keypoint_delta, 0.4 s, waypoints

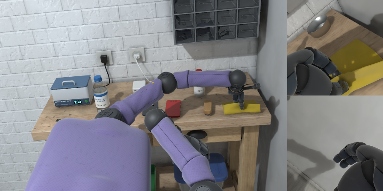R 76 736 829, 0 100 0, 100 0 -3, 83, tips 17 -11 104, 26 92 107, 7 92 107. L 345 829 1267, 9 99 -10, -1 -10 -99, 0, tips 26 -33 105, 26 -49 107, 7 -49 107. Camera 864, -5 50 87, 99 11 0

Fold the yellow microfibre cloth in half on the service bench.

R500500500 L503509564499485451499491440t500498499i500501500m500501500
